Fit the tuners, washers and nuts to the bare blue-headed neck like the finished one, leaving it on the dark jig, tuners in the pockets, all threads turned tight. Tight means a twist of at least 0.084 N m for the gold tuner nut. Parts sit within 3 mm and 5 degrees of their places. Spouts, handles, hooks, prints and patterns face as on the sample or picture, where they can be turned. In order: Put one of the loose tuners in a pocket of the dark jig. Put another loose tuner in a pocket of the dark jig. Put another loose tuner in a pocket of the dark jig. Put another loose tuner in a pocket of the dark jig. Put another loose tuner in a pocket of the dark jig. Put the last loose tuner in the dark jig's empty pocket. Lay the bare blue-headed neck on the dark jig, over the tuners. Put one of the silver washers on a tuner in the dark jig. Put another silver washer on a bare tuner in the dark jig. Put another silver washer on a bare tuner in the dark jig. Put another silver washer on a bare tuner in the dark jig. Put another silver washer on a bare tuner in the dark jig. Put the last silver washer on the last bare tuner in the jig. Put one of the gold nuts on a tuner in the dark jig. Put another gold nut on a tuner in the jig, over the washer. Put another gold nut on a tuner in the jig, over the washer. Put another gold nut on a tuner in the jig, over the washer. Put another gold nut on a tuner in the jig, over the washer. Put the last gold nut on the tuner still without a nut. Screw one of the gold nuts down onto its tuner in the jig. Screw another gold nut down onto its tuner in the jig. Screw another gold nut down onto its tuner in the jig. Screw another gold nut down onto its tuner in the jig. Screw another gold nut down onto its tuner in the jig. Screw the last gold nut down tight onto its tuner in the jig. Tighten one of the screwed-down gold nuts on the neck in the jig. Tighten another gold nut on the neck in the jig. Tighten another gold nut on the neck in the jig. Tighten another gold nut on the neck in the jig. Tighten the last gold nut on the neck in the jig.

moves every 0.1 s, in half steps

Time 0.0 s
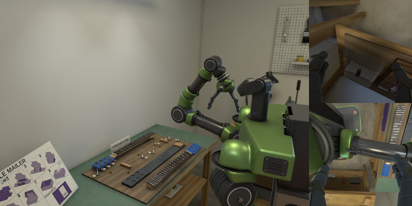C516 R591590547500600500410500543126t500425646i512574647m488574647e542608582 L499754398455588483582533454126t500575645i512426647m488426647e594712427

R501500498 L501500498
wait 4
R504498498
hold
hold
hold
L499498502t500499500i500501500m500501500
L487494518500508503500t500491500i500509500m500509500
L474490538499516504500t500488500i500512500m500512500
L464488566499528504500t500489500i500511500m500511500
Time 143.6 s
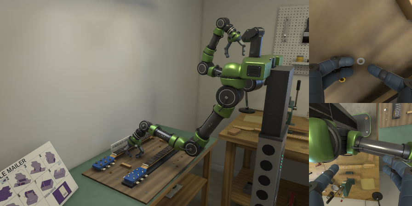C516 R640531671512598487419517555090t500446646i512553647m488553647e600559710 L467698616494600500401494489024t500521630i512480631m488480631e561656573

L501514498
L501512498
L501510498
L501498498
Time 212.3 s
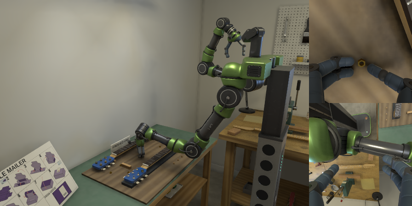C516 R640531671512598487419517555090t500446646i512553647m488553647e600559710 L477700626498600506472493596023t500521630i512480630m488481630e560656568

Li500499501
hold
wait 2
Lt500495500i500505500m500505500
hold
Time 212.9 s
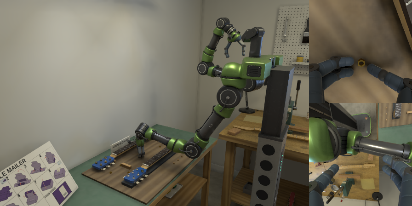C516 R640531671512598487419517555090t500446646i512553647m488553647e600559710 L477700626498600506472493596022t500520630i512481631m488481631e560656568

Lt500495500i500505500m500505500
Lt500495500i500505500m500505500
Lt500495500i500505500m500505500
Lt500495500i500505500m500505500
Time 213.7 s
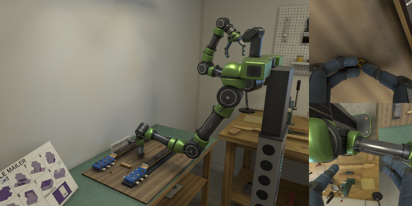C516 R640531671512598487419517555090t500446646i512553647m488553647e600559710 L477700626498600507472493596005t500513630i512487631m488493631e560656568

Lt500495498i500504499m500500499
Lm500500499
hold
Li500504498
Lt500498499m500501500
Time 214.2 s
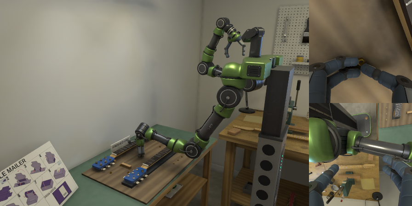C516 R640531671512598487419517555090t500446646i512553647m488553647e600559710 L477699626498600507472493596001t500509628i512488631m488494630e560656568

hold
hold
L501494498
L501486498
L501476498
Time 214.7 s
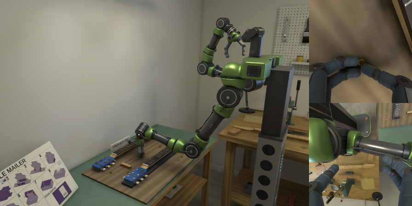C516 R640531671512598487419517555090t500446646i512553647m488553647e600559710 L477699626498600507472493596001t500509629i512488631m488494630e560656568

L501468496
L503462475
L505458449
L507460409
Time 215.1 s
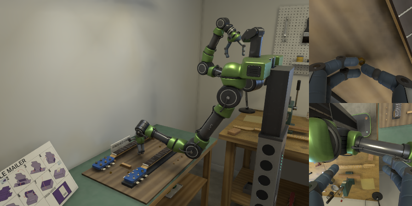C516 R640531671512598487419517555090t500446646i512553647m488553647e600559710 L477694624498600507472493596001t500509629i512488631m488494630e560657567

L509462373501500498500
L509466348
L511470337
L511472332
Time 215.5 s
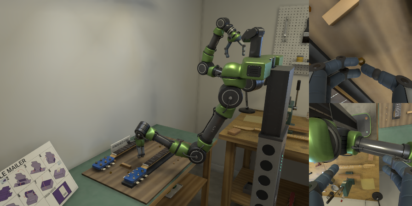C516 R640531671512598487419517555090t500446646i512553647m488553647e600559710 L478688599498600508472492596001t500509629i512488631m488494630e564660559

L511474332
L511474332
L513474333
L512474335
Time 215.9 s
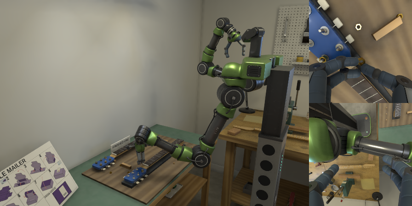C516 R640531671512598487419517555090t500446646i512553647m488553647e600559710 L480684573498600508472492596001t500509629i512488631m488494630e566661551

L513478341
L510490364
L510504395
L506508438i500503499
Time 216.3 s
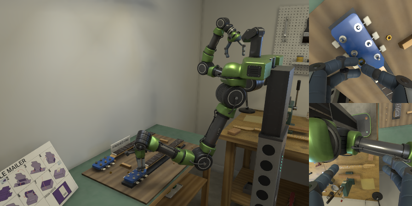C516 R640531671512598487419517555090t500446646i512553647m488553647e600559710 L481683552498600508472492596001t500509629i512488631m488494630e566661544

L504506468i500502499m500499500
hold
hold
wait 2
L502500501
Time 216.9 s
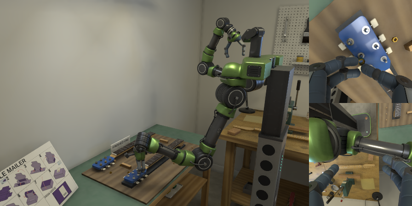C516 R640531671512598487419517555090t500446646i512553647m488553647e600559710 L481683550499600507472493596001t500509629i512488631m488493630e566661543

L502504501502500501500
L502508501
L502510501
L502512501
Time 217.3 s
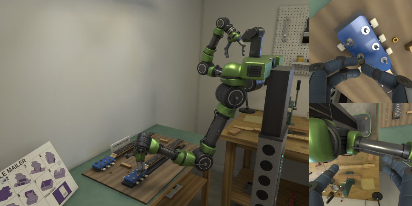C516 R640531671512598487419517555090t500446646i512553647m488553647e600559710 L481685550498600508472492596001t500509629i512488631m488493630e566661543

L502512501
L503512500
L503512500
L503512500
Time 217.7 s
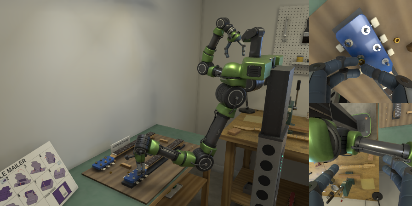C516 R640531671512598487419517555090t500446646i512553647m488553647e600559710 L481687550498600508472492596001t500509629i512488631m488493630e567661543

L503512500
L503512500
L503512500
hold
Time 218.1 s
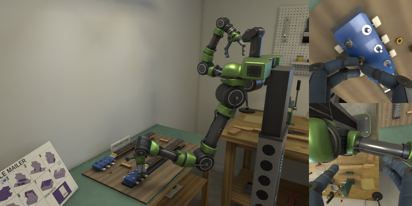C516 R640531671512598487419517555090t500446646i512553647m488553647e600559710 L481689550498600508472492596001t500509628i512488631m488493630e568662543

L503498500
Lt500499500
hold
L501498498
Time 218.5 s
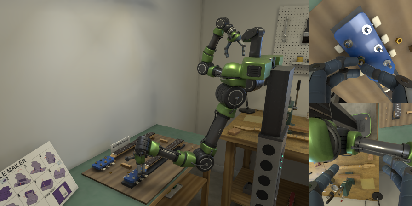C516 R640531671512598487419517555090t500446646i512553647m488553647e600559710 L481689550498600508472492596001t500509629i512488631m488493630e568662543

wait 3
Li500501500
Lt500501500i500499500
Lt500502500i500498500m500498500
Lt500503500i500497500m500496500
Lt500504500i500495500m500495500
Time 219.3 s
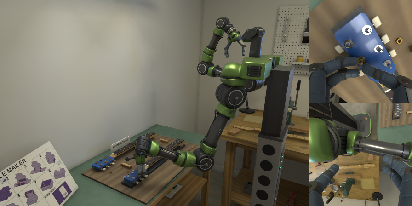C516 R640531671512598487419517555090t500446646i512553647m488553647e600559710 L481689550498600508472492596006t500511629i512486631m488491630e568662543

Lt500505500m500493500
Lt500505501i500499500m500494501
hold
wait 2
L503492500
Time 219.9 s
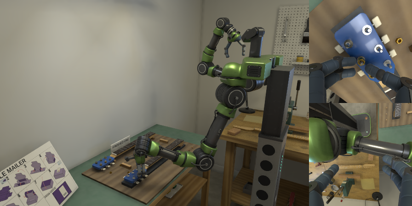C516 R640531671512598487419517555090t500446646i512553647m488553647e600559710 L481689550498600508472492596015t500517630i512484631m488484630e568662543

L503484500
L503472500
L500466500t500501500i500499500
L488466506t500504500i500496500m500496500
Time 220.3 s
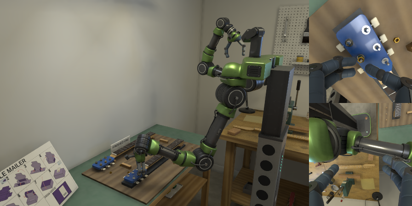C516 R640531671512598487419517555090t500446646i512553647m488553647e600559710 L481685550498600508472492596016t500517630i512484631m488484630e567661543

L467474515502502501500
L433490530502506501500
L401508544500510500500
L377524556499514502500
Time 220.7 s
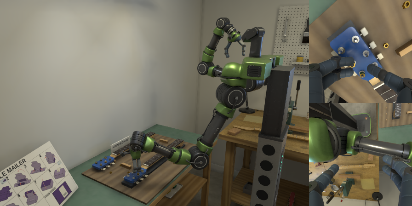C516 R640531671512598487419517555090t500446646i512553647m488553647e600559710 L473683554498600508475492596023t500521630i512480631m488481631e559658543

L363534561499518502500
L361538564499518502500
L361540564499518502500
L380542556499514502500
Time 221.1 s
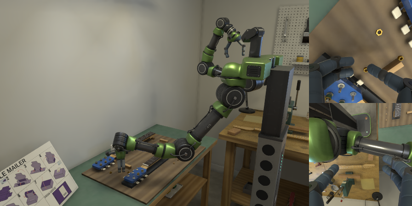C516 R640531671512598487419517555090t500446646i512553647m488553647e600559710 L451689564500600508484492598023t500521630i512480631m488480631e540646546

L406542543500510503500
L440534528500506503500
L471522513
hold
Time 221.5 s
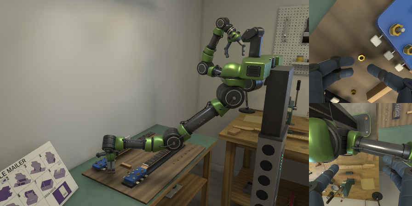C516 R640531671512598487419517555090t500446646i512553647m488553647e600559710 L438695569500600508488492599023t500521630i512480631m488480631e527633548

hold
hold
L503498500499500502500
hold
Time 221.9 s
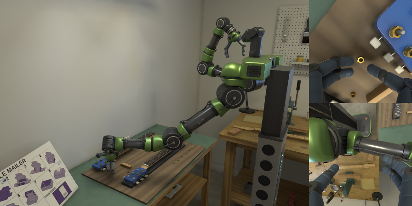C516 R640531671512598487419517555090t500446646i512553647m488553647e600559710 L438696569499600508489492599023t500521630i512480631m488480631e527633548

hold
hold
L504498501
L504502501500502500500
L506506502
